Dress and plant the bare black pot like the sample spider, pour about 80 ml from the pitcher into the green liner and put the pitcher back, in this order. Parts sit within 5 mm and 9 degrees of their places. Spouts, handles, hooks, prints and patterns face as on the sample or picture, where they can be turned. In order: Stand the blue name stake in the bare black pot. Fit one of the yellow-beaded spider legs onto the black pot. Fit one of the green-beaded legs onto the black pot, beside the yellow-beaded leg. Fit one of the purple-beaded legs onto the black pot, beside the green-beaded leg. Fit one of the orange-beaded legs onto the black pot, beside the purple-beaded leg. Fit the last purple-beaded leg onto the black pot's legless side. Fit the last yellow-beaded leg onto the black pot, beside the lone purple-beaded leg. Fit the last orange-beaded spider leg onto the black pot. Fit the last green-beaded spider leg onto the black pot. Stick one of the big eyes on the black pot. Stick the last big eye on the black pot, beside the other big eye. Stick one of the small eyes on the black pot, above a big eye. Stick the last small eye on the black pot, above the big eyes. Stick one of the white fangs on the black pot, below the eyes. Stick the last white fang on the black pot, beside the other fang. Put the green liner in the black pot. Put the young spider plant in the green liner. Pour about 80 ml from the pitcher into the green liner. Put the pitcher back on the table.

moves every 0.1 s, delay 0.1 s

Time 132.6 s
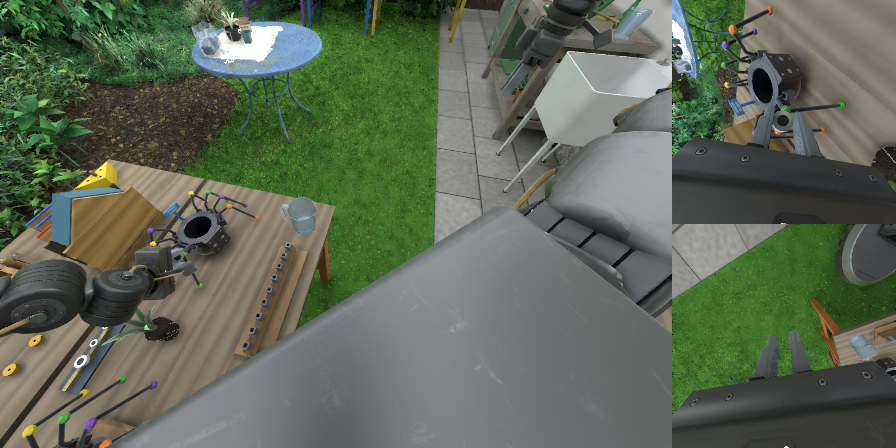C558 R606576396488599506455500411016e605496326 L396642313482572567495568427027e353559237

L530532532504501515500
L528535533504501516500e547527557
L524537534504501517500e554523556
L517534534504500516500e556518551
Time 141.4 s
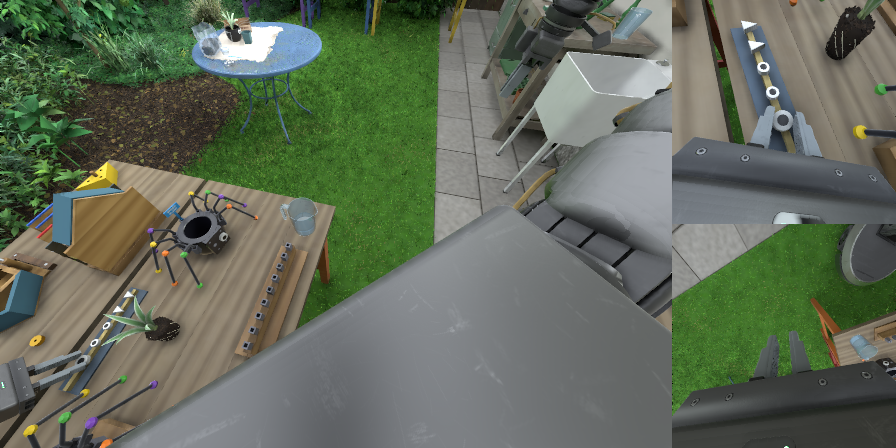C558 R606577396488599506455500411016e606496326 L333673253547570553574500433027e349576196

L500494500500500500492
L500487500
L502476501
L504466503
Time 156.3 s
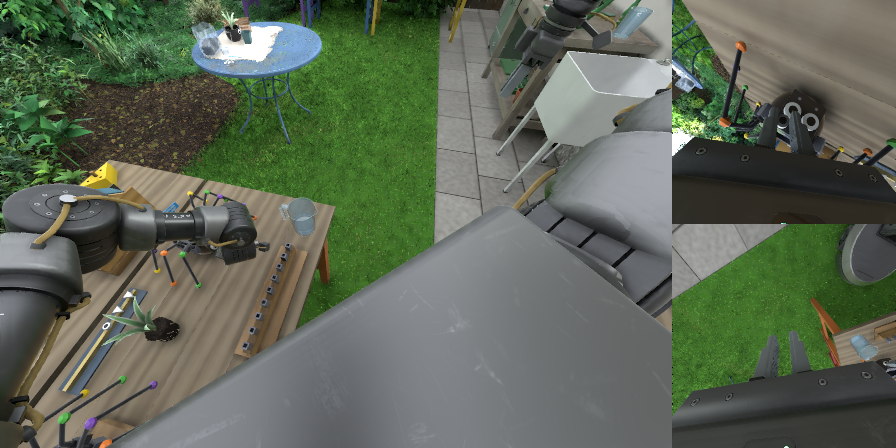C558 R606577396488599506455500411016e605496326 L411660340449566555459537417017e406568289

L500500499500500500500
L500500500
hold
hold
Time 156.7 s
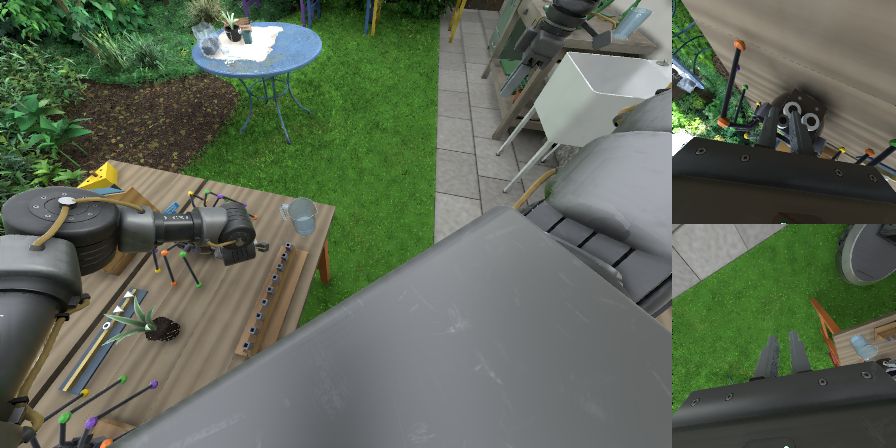C558 R606577396488599506455500411016e606496326 L411660341449566555459538417017e405569289

hold
L493502504e494504496
L488503508500499499500e488506493
L485503508e486503493
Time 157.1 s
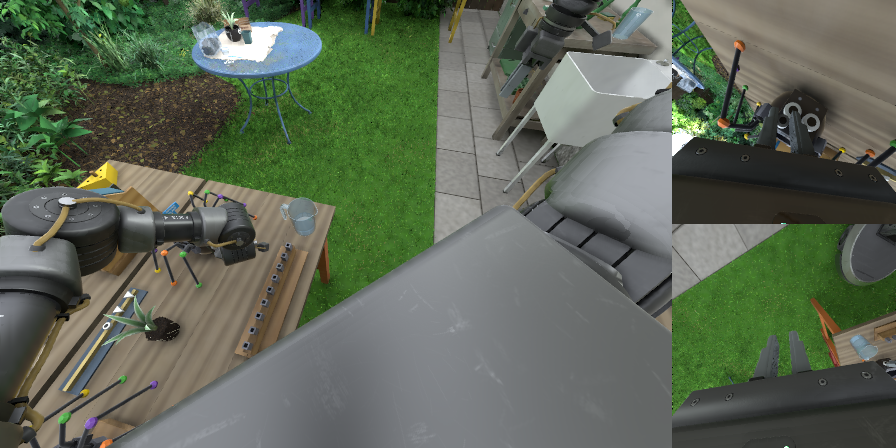C558 R606577396488599506455500411016e606496326 L410661341449566555459538417017e405569289

L489501506e490499496
L493499503
L496499502
hold
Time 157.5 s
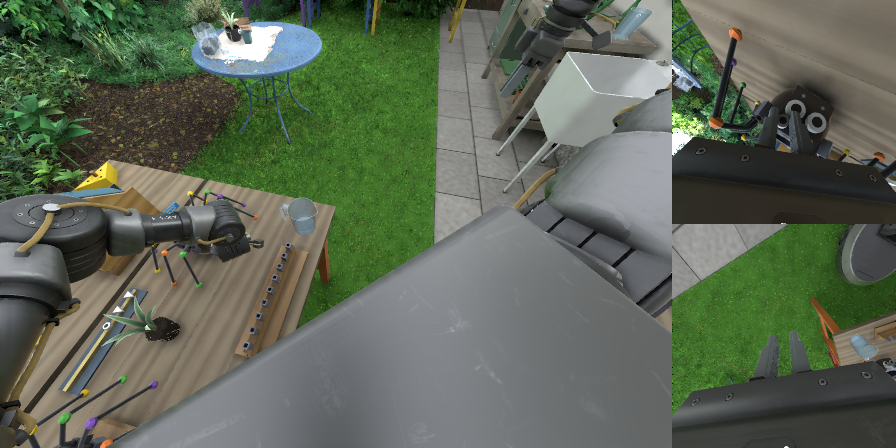C558 R606577396488599506455500411016e606497326 L406662344449566555460538417017e401570286

hold
hold
hold
L497499500500500501509
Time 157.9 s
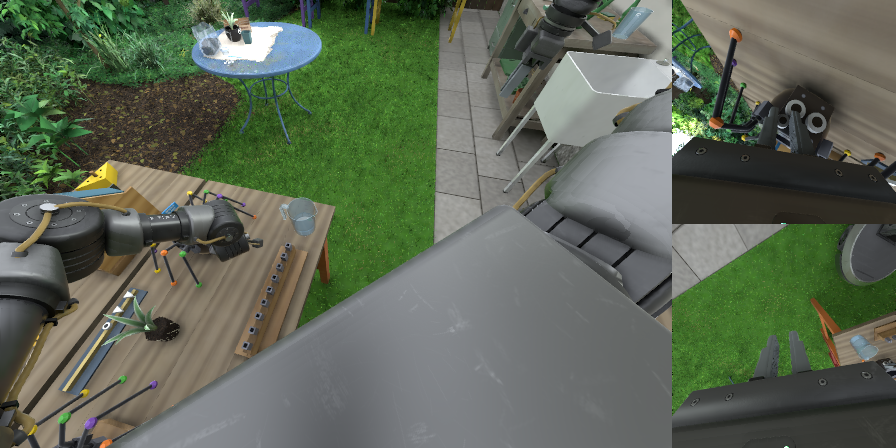C558 R606577396488599506455500411016e606496326 L405662344449566555460538417017e400570286

hold
L497499501500500500509
L497499501500500500514
hold
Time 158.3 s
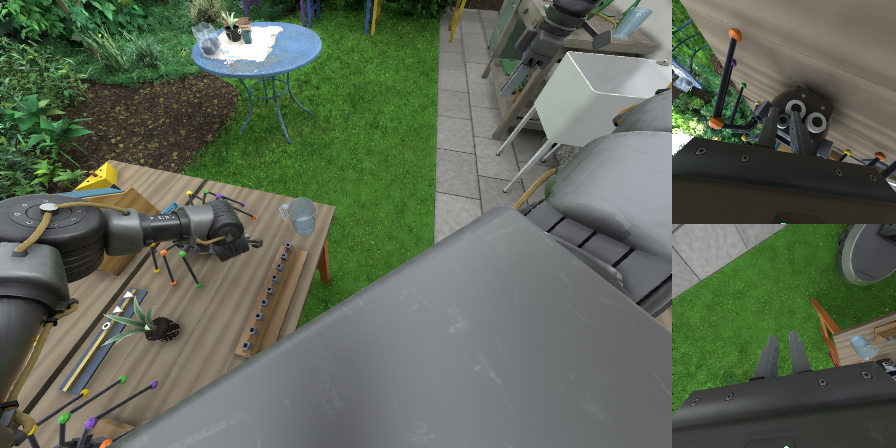C558 R606577396488599506455500411016e606496326 L405662344449566555460538417017e400570286

hold
L499500500
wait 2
L504500498
L509500495
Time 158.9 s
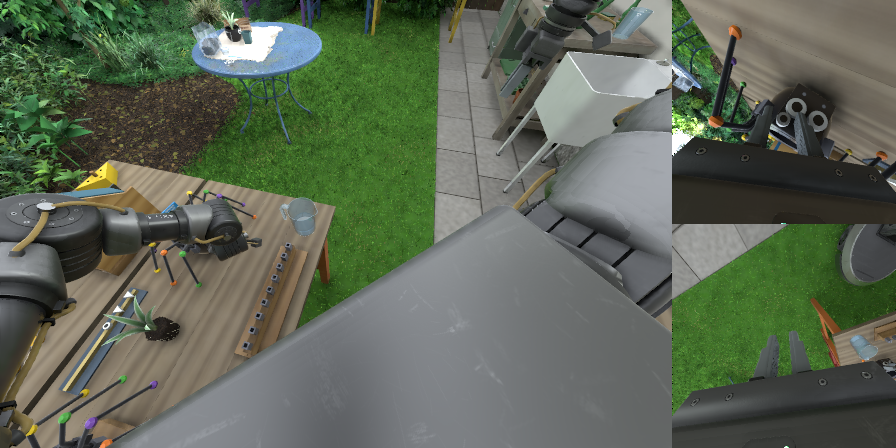C558 R606577396488599506455500411016e606496326 L404661344449566555460538416031e400569286

L514498491500500499500
L513495488500499497500
L508490484501496493500
L501486480501494488500
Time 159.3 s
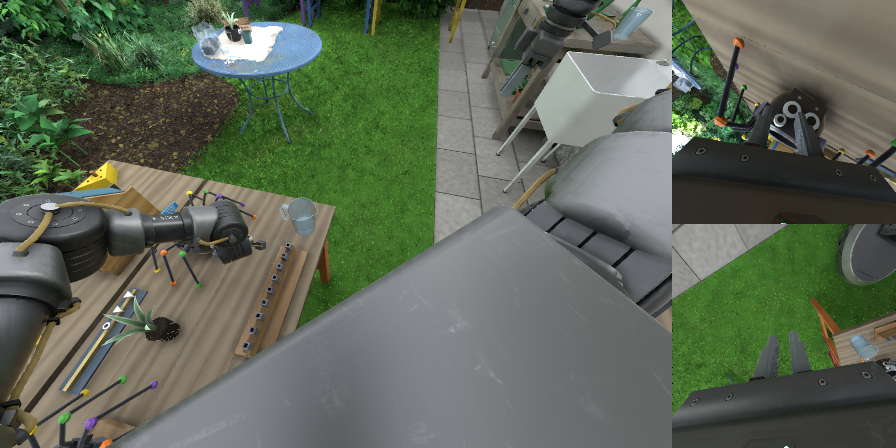C558 R606577396488599506455500411016e606496326 L409660340450568554461539416031e401570287

L495483477501493484500
L491481476501492482497
L488480474501492481500
L485480473500492481500
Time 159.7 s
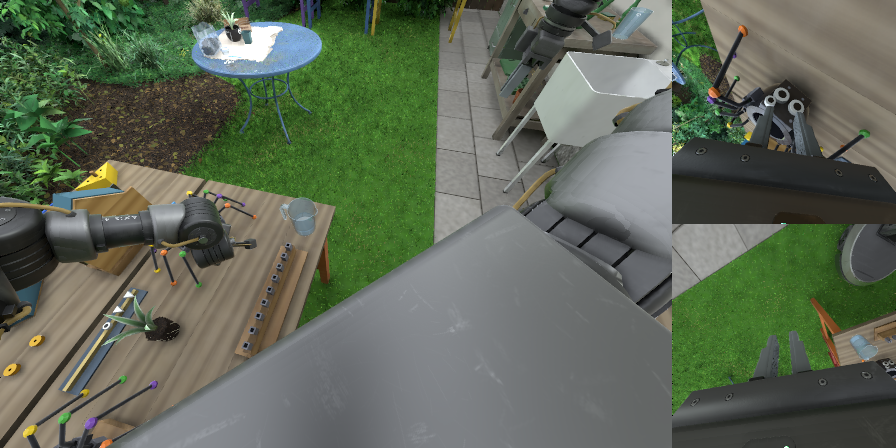C558 R606577396488599506455500411016e606496326 L408654333458575551476546414029e389564281

L480480472500492481497
L477481471500492481500
L473482469501492481500
L471484469501492481500
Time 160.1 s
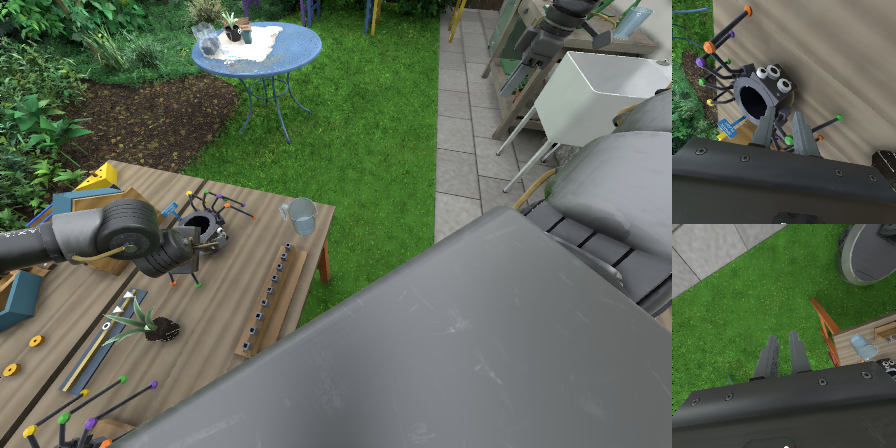C558 R606577396488599506455500411016e606496326 L401646322473583548498549413025e370557266

L468486469501492480500
L466488469500492480500
L464492468500492480500
L462495469500492481500
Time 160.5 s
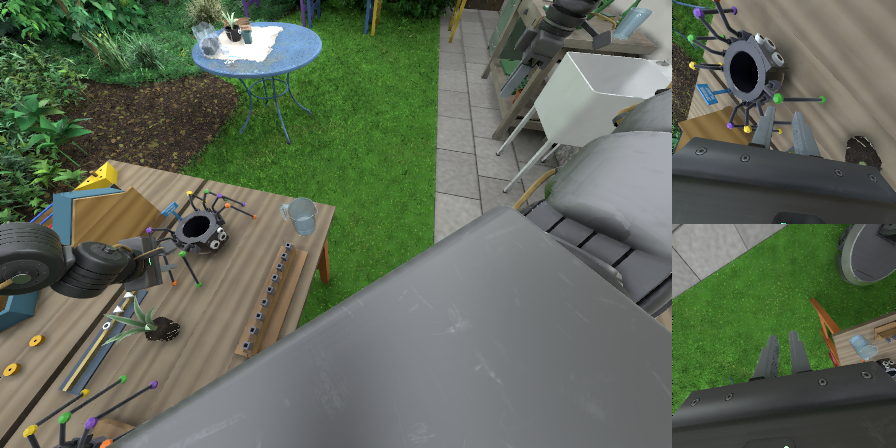C558 R606577396488599506455500411016e606496326 L387640309493588547523547415025e353555239

L459499469500492481500
L459501470500493481500
L458506470500493480500
L458509471500493481500
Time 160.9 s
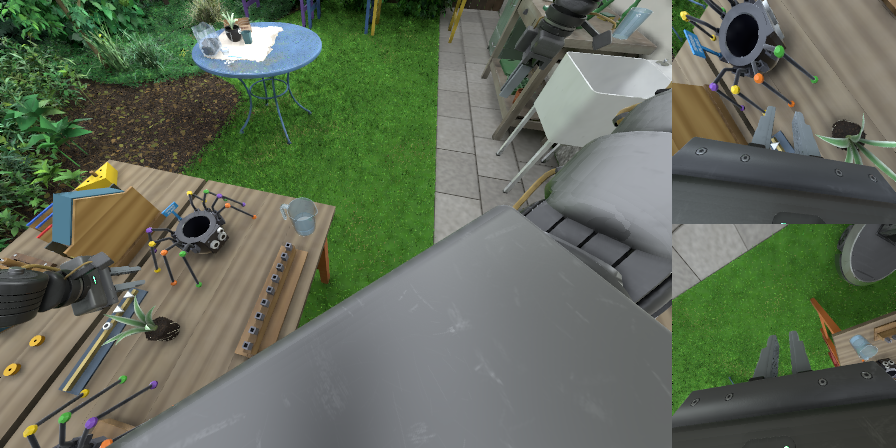C558 R606577396488599506455500411016e606496326 L371640297511588547543538418025e346556212

L458514472500492481500
L458517473500492481500
L460520475500492481500e501509487
L462523476499492481500e501509498
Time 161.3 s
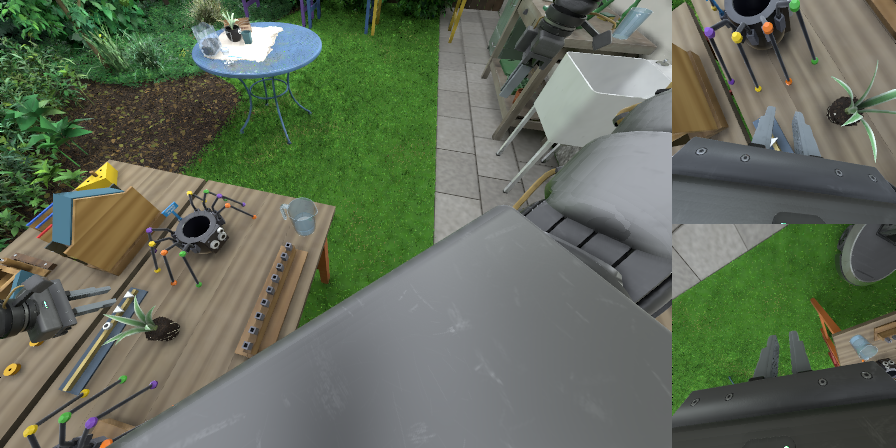C558 R606577396488599506455500411016e606496326 L355646286528583549560525424025e346559198

L467526478499492481500e501515506
L470529480499493481500
L475532484499494484500
L481532488499495489500
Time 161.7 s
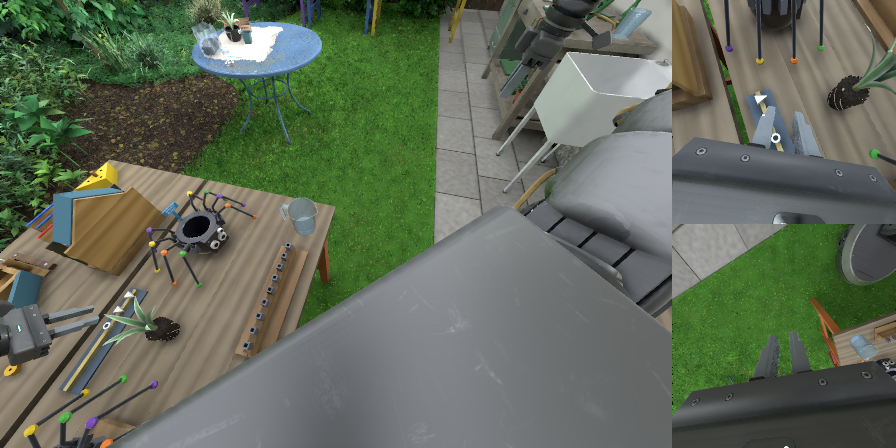C558 R606577396488599506455500411016e606497326 L342656277543574551571507430025e347565199

L489527493499497494500
L495519496500498497500
L499510499
hold
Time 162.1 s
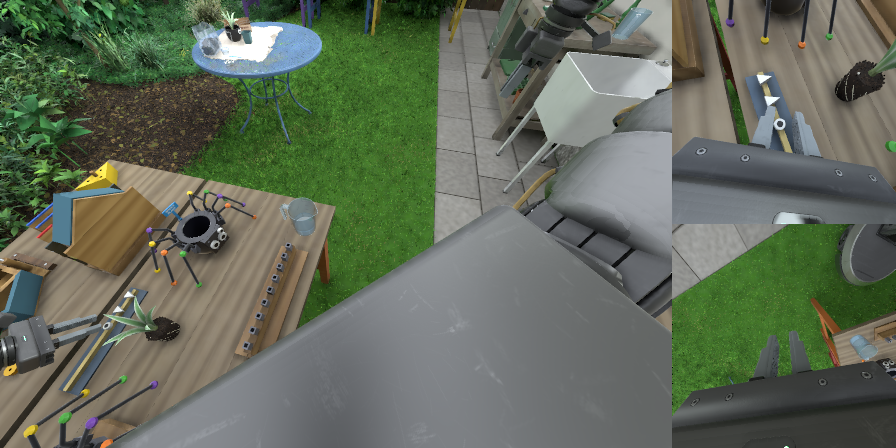C558 R606577396488599506455500411016e606497326 L338666274548570553574500433025e349573205

hold
hold
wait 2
L499503500
L499506501
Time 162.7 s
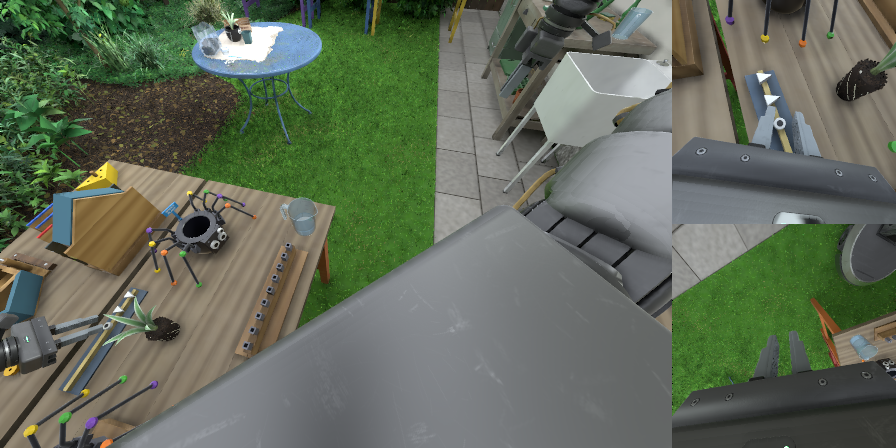C558 R606577396488599506455500411016e606497326 L338666275547570553574500433025e349574205

L499512501
L500515501
L500515500
L500510500
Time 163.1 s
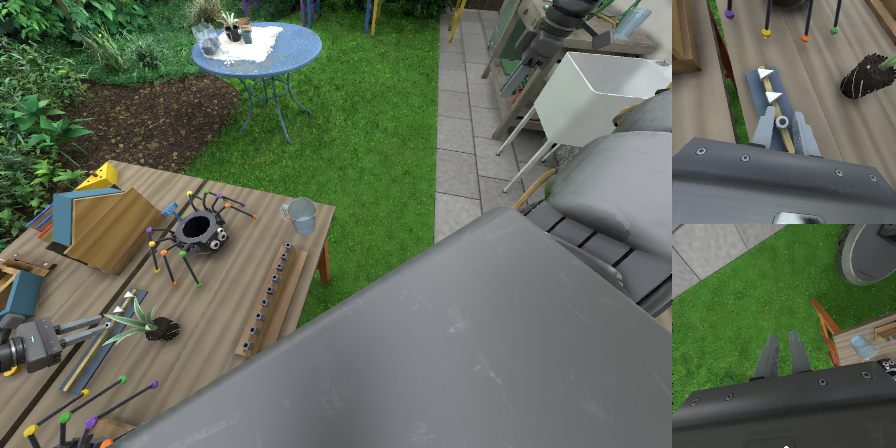C558 R606577396488599506455500411016e606497326 L337670275547570553574500433025e350577208

hold
L500502500
hold
L500500500500500500484
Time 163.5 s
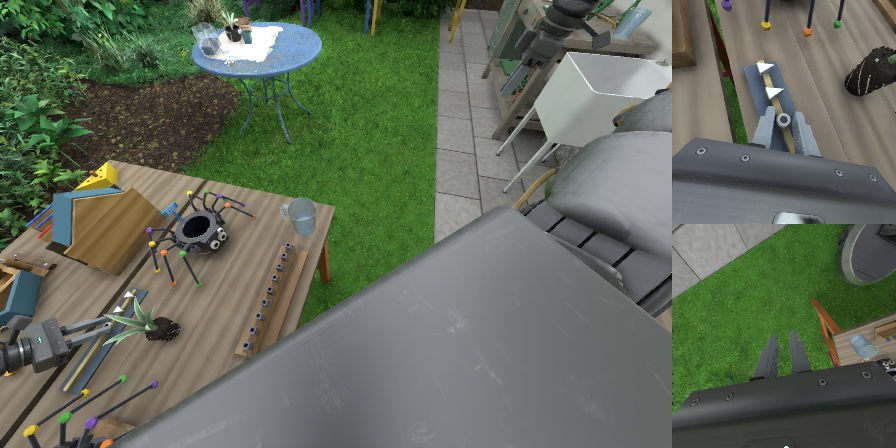C558 R606577396488599506455500411016e606497326 L337673275547570553574500433025e350580209

hold
hold
hold
L499500501500500501500
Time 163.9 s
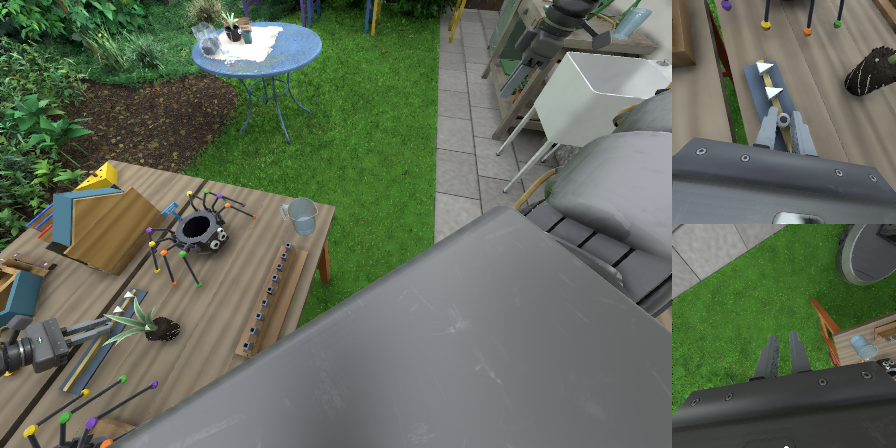C558 R606577396488599506455500411016e606497326 L338673275548570553574500433017e350580209

hold
L500497500
L501490499
L501479500
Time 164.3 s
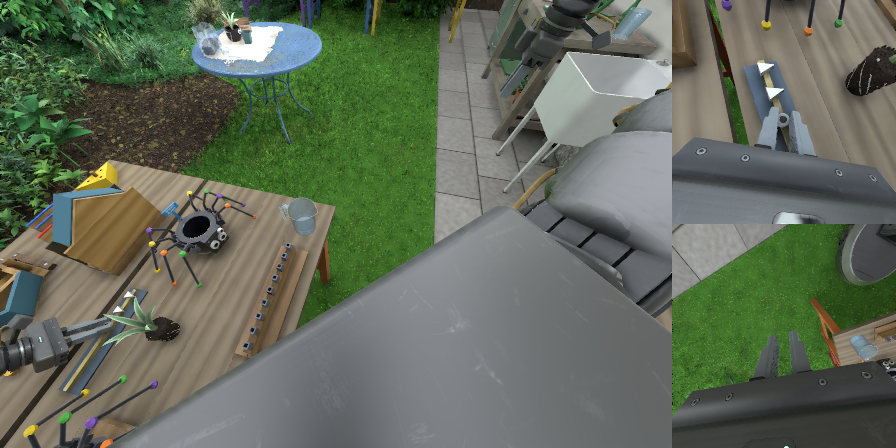C558 R606577396488599506455500411016e606496326 L337673275547571553574500433017e350579209

L503468501500501501500
L505457505500502504500
L510449508501504507500
L515445511502506510500
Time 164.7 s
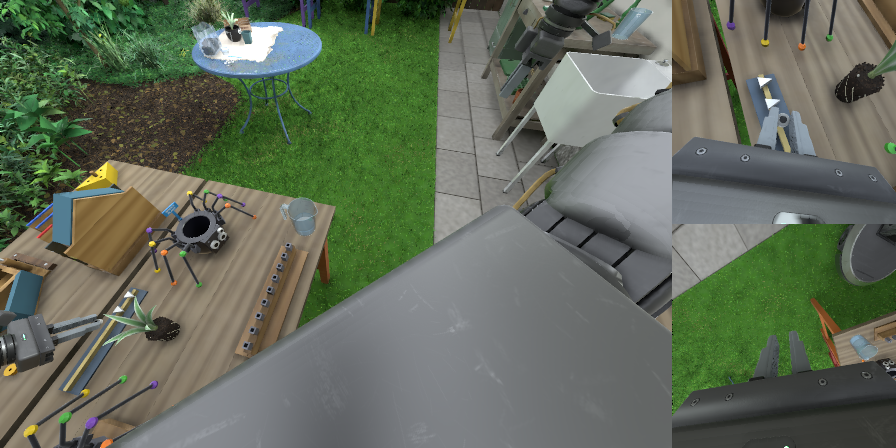C558 R606577396488599506455500411016e606497326 L338662276546572552574502433017e348570203

L520446514502508513500
L525450517502508516500
L530454521503509518500
L535461523504508518500
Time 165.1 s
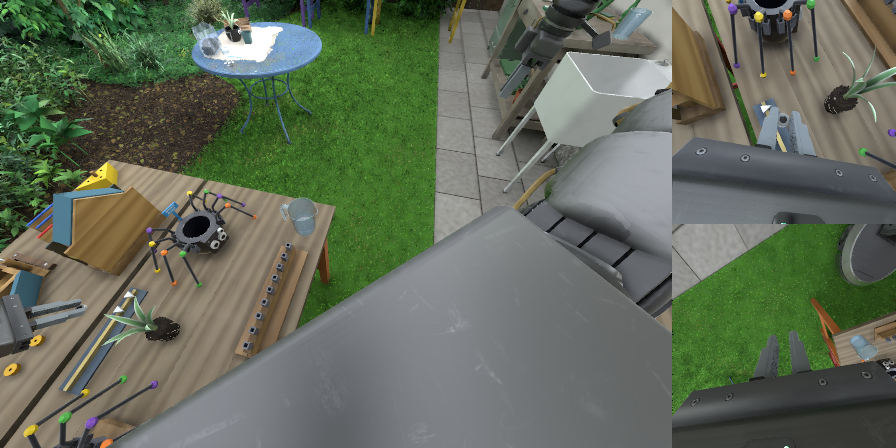C558 R606577396488599506455500411016e606497326 L346641281537578550566516426017e346557195

L539467525504509519500
L541476526505508519500
L543484527505508519500
L544493528505507519500
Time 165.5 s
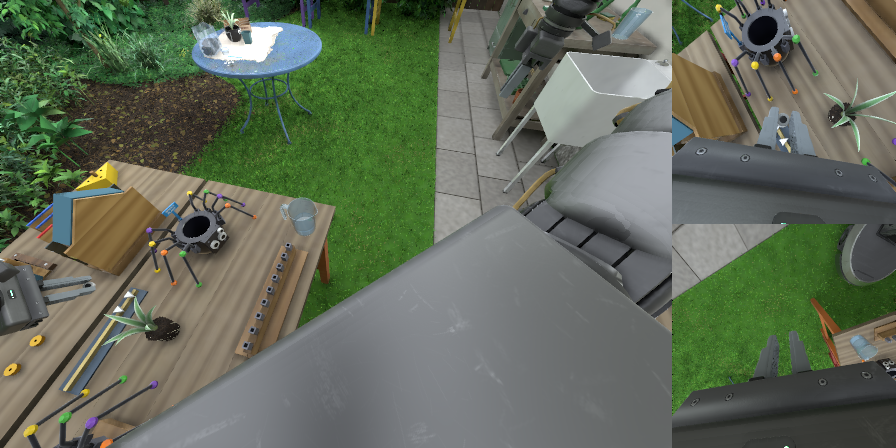C558 R606577396488599506455500411016e606497326 L360628290522583551550535421017e346551195

L544500529505507519500e500496542
L544508528505506519500e502502549
L543514528506506520500e505506556
L542520527506505520500e510516561
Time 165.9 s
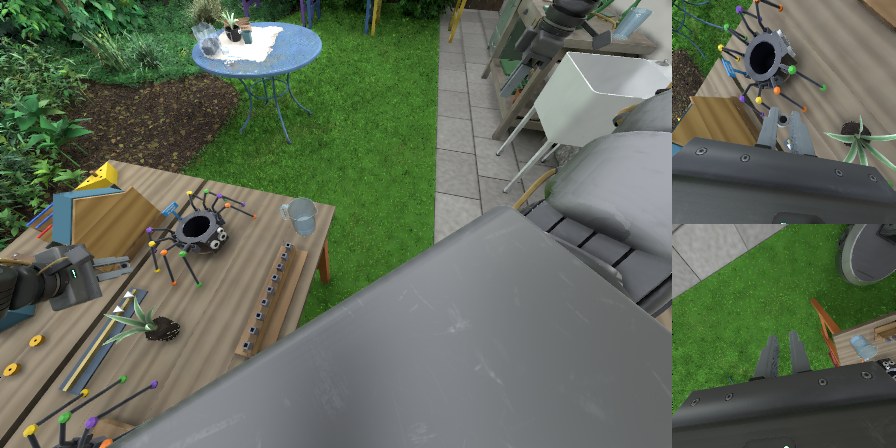C558 R606577396488599506455500411016e606496326 L377627302505583556531551420017e346550210

L540525527506505520500e516522565
L537529526506505520500e522526565
L533532525506505521500e527531562
L528533524506504521500e531534556
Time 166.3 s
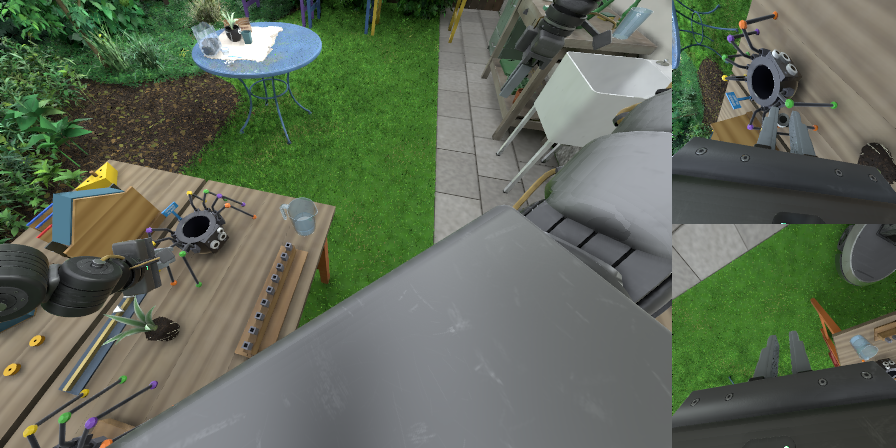C558 R606577396488599506455500411016e606496326 L393636312488577562510563423017e352558235

L525533523506503520500
L520532522505503520500
L516530520505503520500
L511527519505502520500
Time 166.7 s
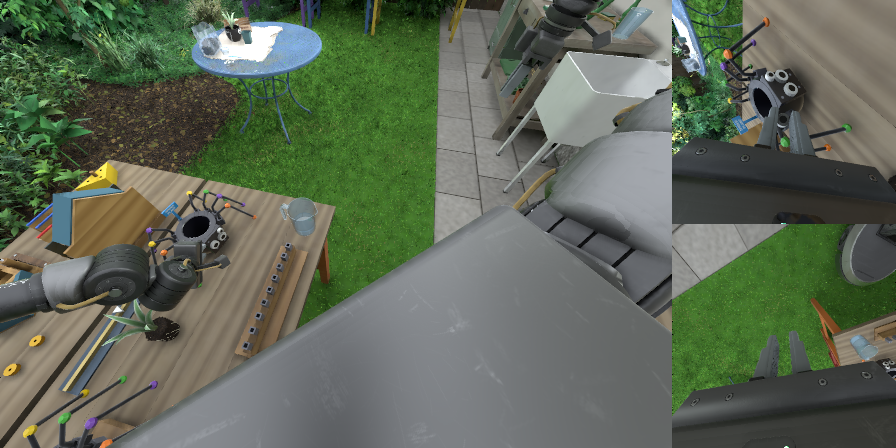C558 R606577396488599506455500411016e606496326 L403649321471567569488568428017e364571255

L505524518505502517500
L500519516503501513500
L494512513502501508500
L493508507
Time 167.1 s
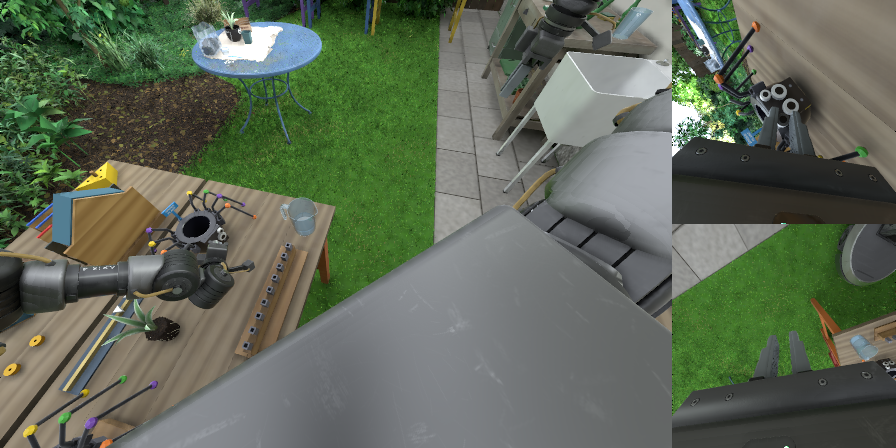C558 R606577396488599506455500411016e606496326 L406658329459554574470568433017e378575270

L495502504
L498501501500500500500
hold
hold
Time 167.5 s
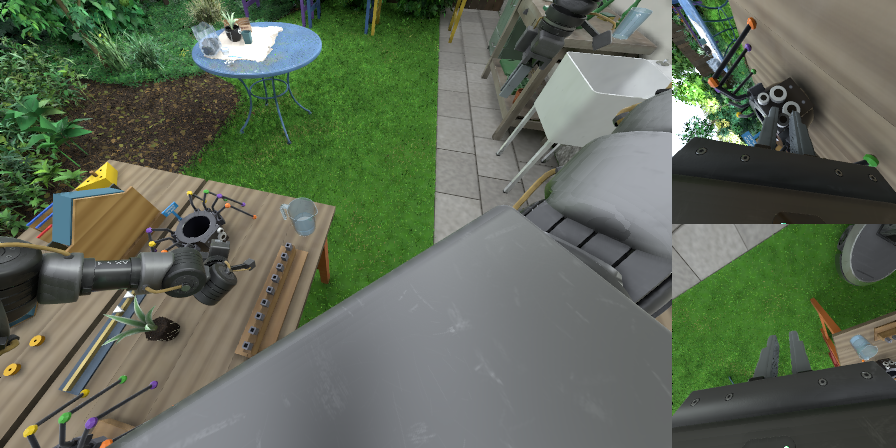C558 R606577396488599506455500411016e606496326 L405660331458553574467567433017e381574273

hold
L494499502500499500500
L487500505
L485500506500499500500
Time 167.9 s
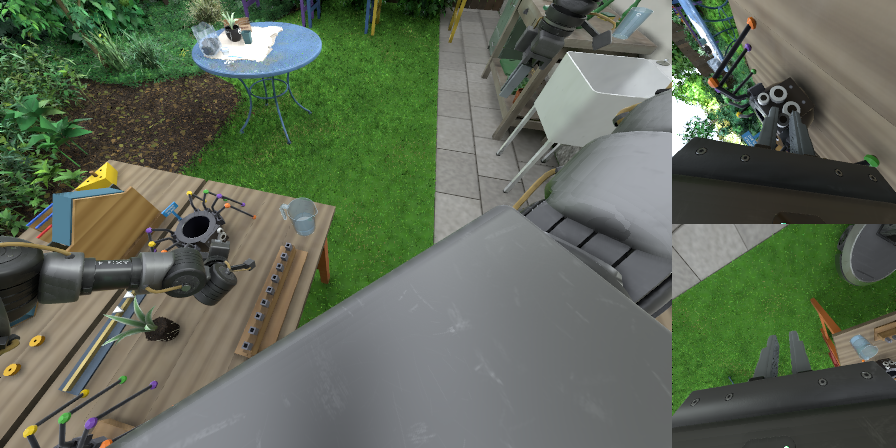C558 R606577396488599506455500411016e606496326 L404660331458553574467567433017e381574273

L489500505
L493500503
L495499502
L497500501
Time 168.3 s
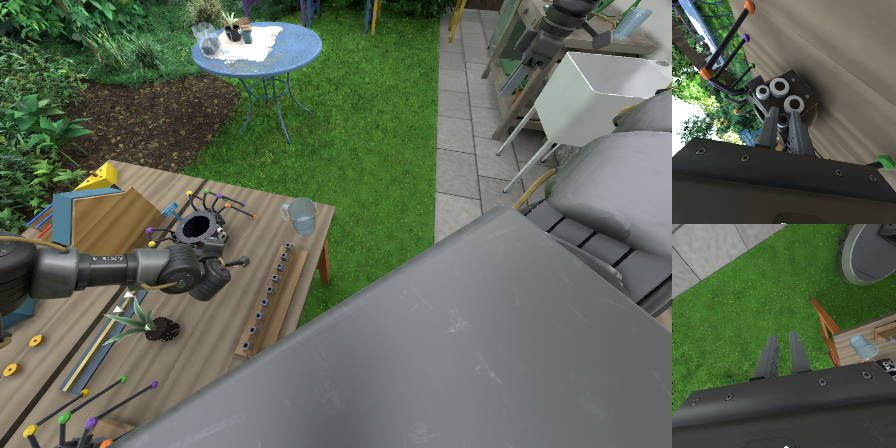C558 R606577396488599506455500411016e606496326 L400660333457553573468567433017e381571274

hold
hold
hold
hold
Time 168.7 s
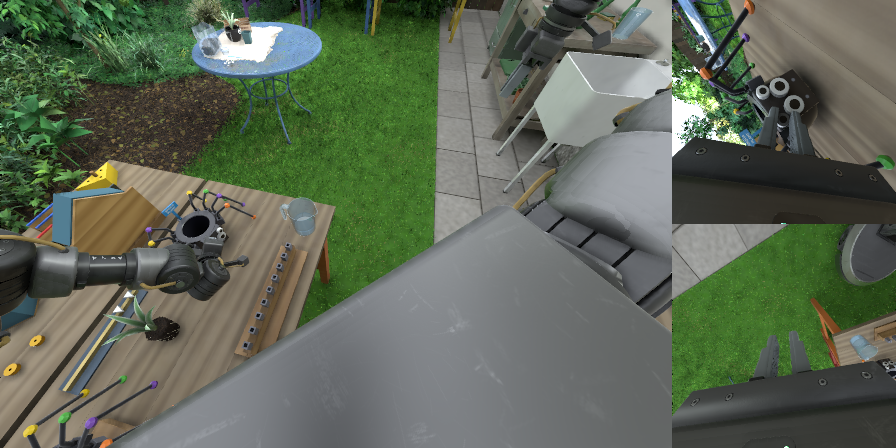C558 R606577396488599506455500411016e606496326 L399660333457553573468567433017e381570274

L498500501500499500509
hold
L497500501
L497500501500500500514
hold
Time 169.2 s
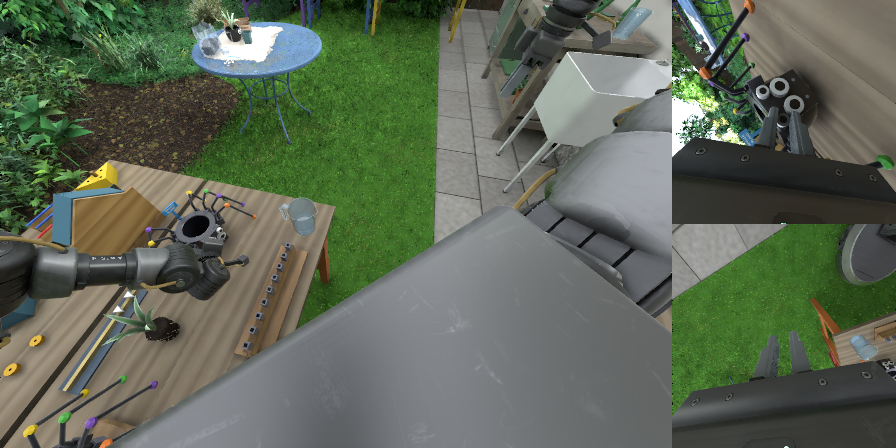C558 R606577396488599506455500411016e606496326 L399660333457553573468567433017e381571274

L499500501
hold
hold
L500500499
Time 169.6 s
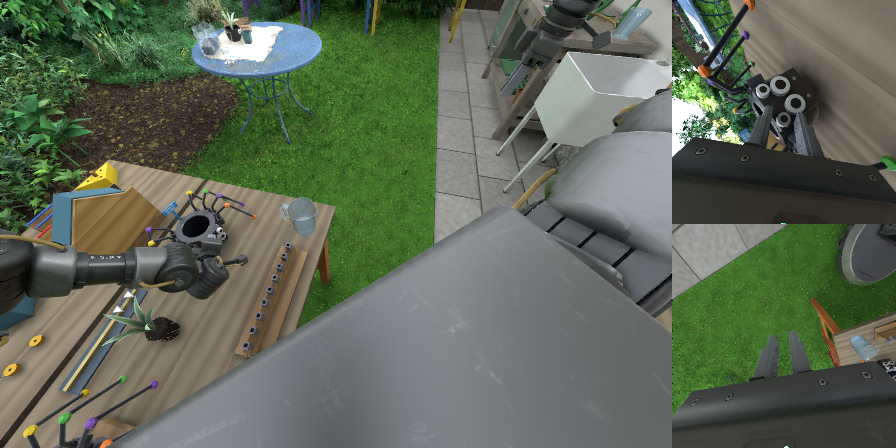C558 R606577396488599506455500411016e606496326 L398660334457553573468567433031e381570274

hold
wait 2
L505500497
L511499495
L513496493
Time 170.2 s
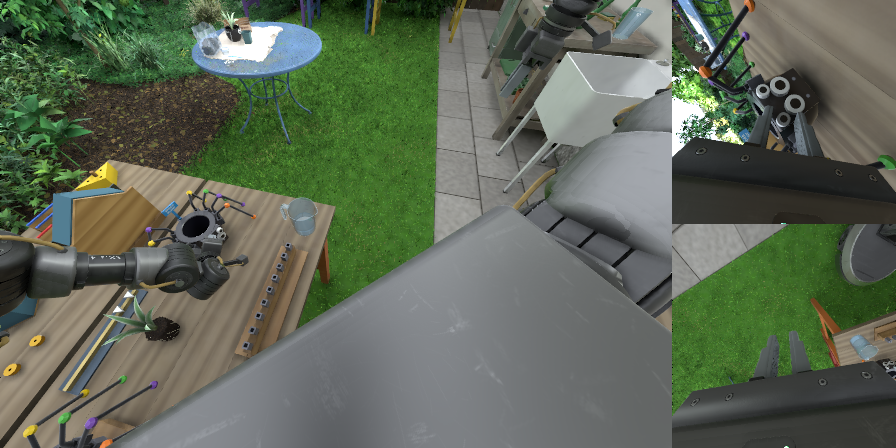C558 R606577396488599506455500411016e606496326 L399660333457553573468567433031e381570274

L510489493
L504477493
L495465495
L483455497e471492472
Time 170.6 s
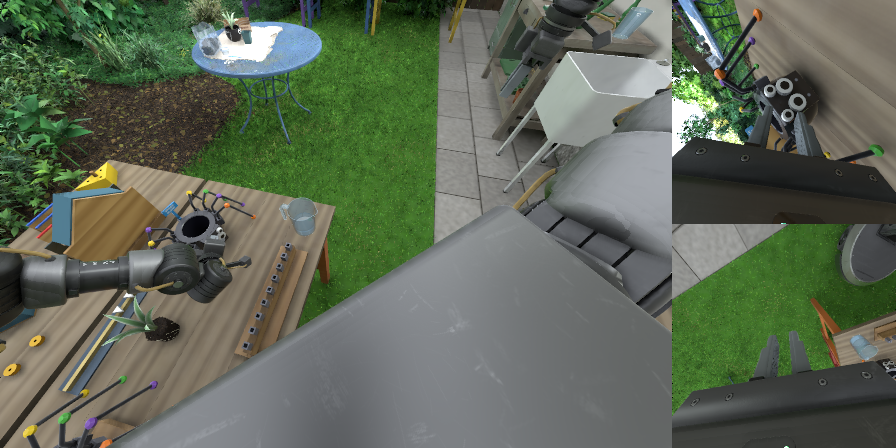C558 R606577396488599506455500411016e606496326 L402654330457553573468567433031e377573270

L473452499500500500497
L464452501500500500496
L457456503
L453463503
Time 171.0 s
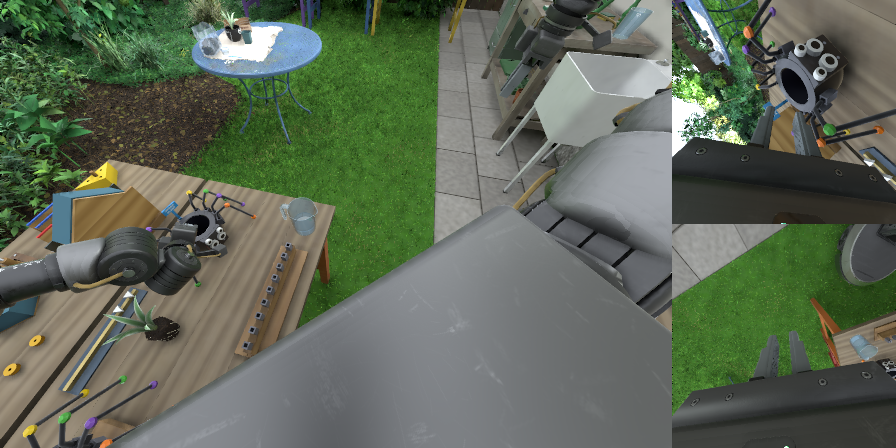C558 R606577396488599506455500411016e606496326 L391636330457553573468567433027e366567259

L449470502
L448478501501499499500
L450484500501498497500
L458490498502495493500
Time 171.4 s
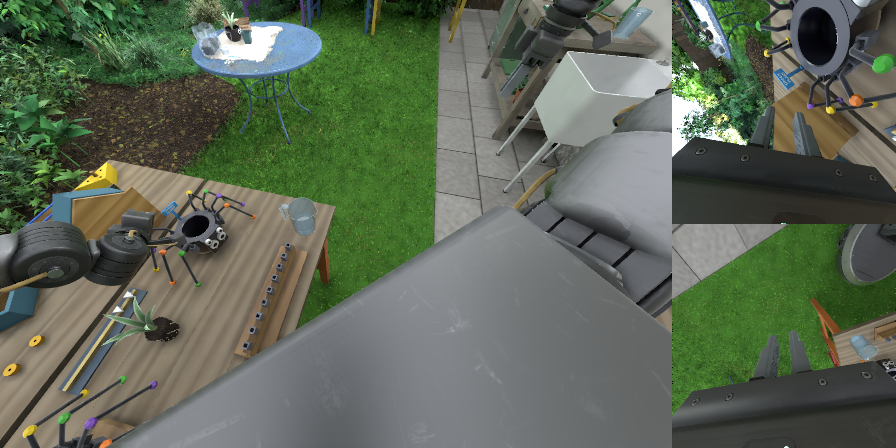C558 R606577396488599506455500411016e606496326 L374626331457553573469567433027e357549248

L467494497503491490500
L474499497503488487500
L478500497503486485500
L480502496503486485500
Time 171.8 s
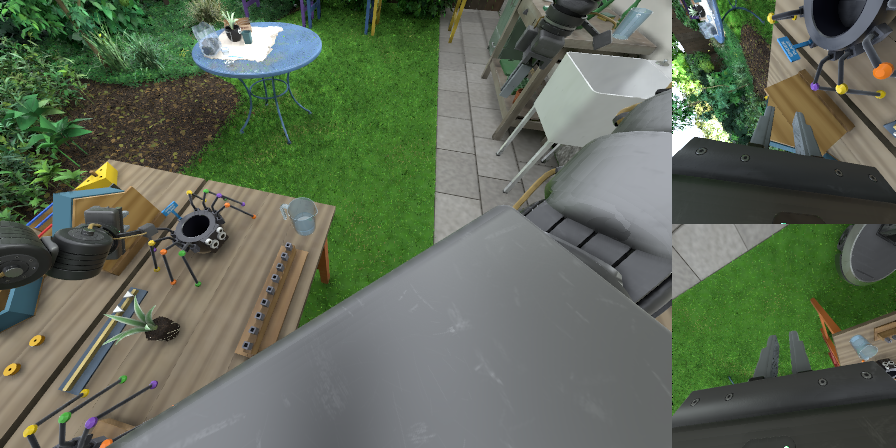C558 R606577396488599506455500411016e606496326 L359623330456557569488573433027e353547240

L481502495502485485500
L482503494502485485500
L483503494501484485500
L484505493501484485500
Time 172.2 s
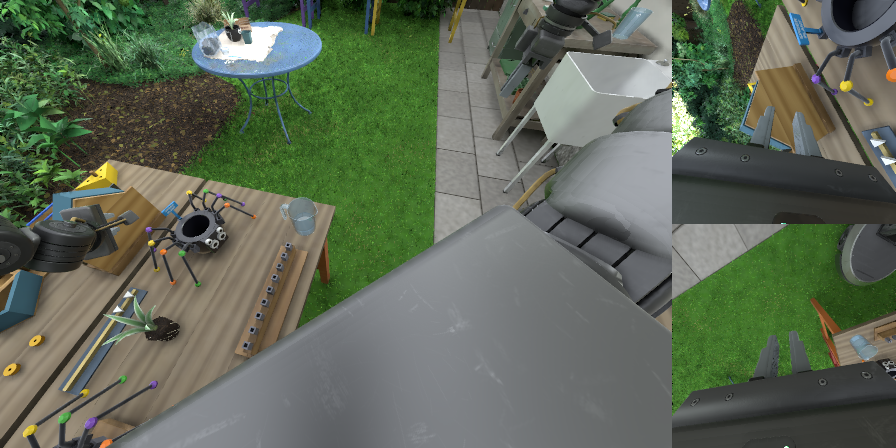C558 R606577396488599506455500411016e606496326 L352624328455564562517575436027e352548237

L485505493500484486500
L484505492500484487500
L485505492499483487500
L485507490499483487500
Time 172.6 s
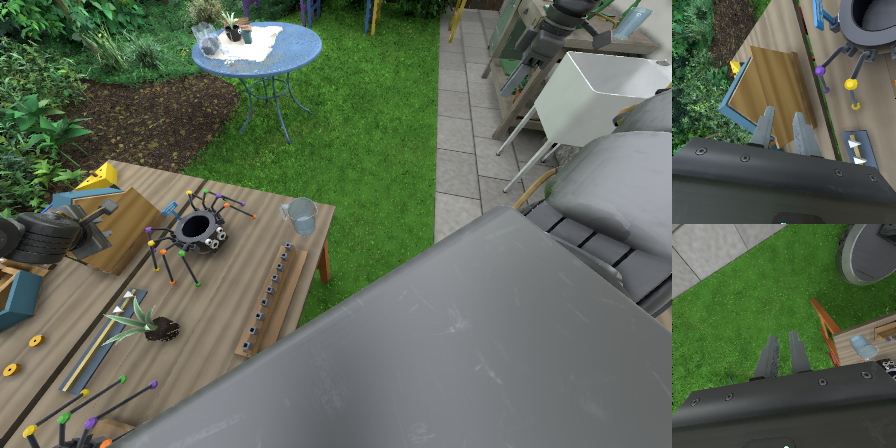C558 R606577396488599506455500411016e606496326 L346626325455572553544569443027e352548237

L487507490499483487500
L487507489499483487500
L488507490498482488500
L489508489498482489500
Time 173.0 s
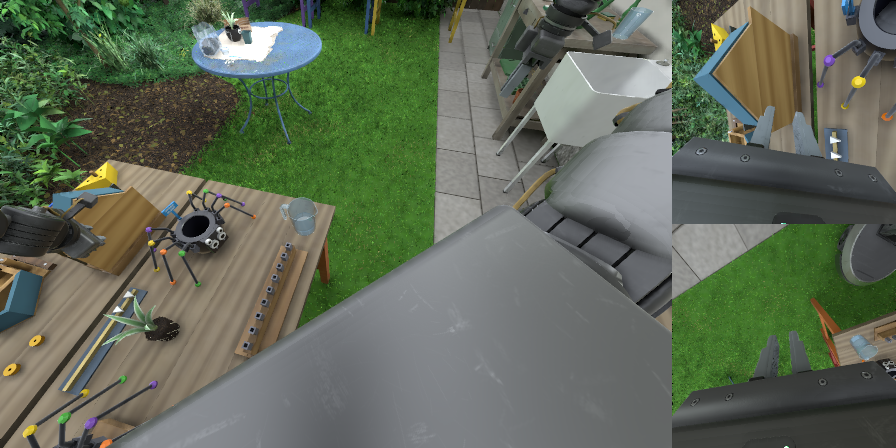C558 R606577396488599506455500411016e606496326 L340629322458581541568558455027e352549238

L490508488498482489500
L491509487498482489500
L491509487498482489500
L492510486497482490500
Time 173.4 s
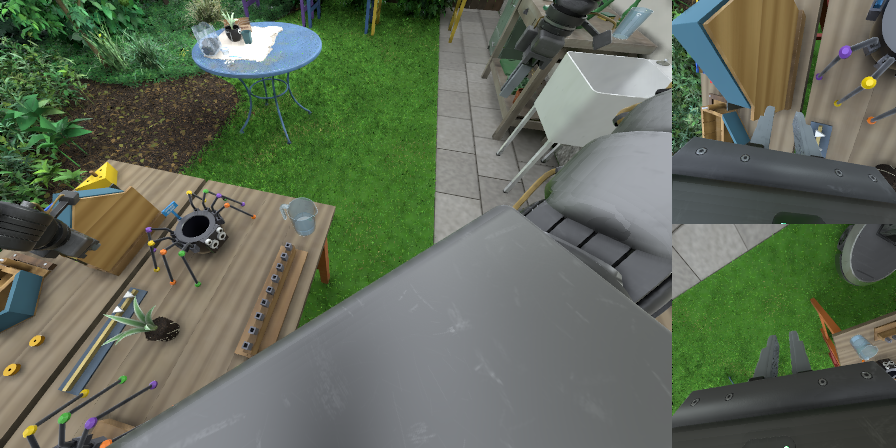C558 R606577396488599506455500411016e606496326 L337632317461587531583547470027e353550240

L493509486497481490500
L494510486497481491500
L495510485498481491500
L496510484498481491500
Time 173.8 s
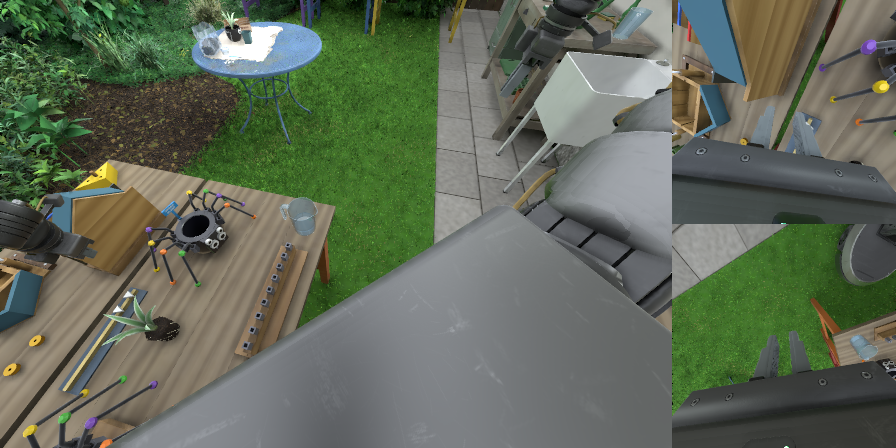C558 R606577396488599506455500411016e606496326 L334636312468593518594534491027e354552242

L496510484498480492500
L497511484497480492500
L498511484497480492500
L500510485498480493500
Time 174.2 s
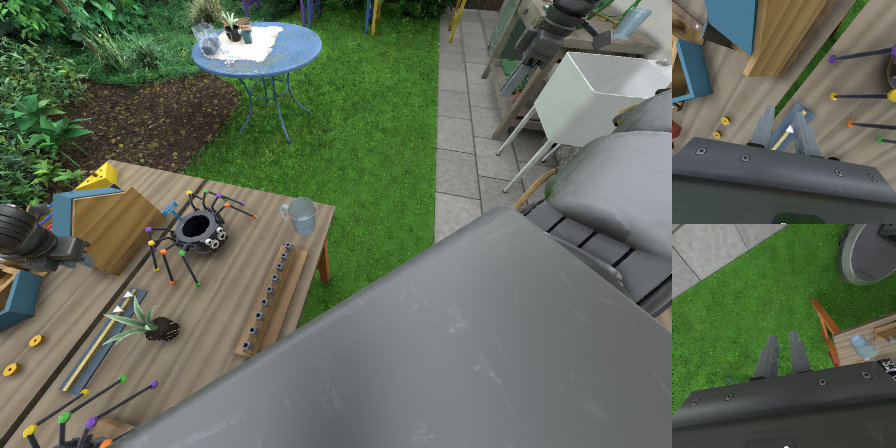C558 R606577396488599506455500411016e606496326 L333640306475597508596524516027e355555244

L500511486498480494500e503502503
L501512484498480494500e502500502
L501511485499480494500e500501503
L502511484499479494500e500501498
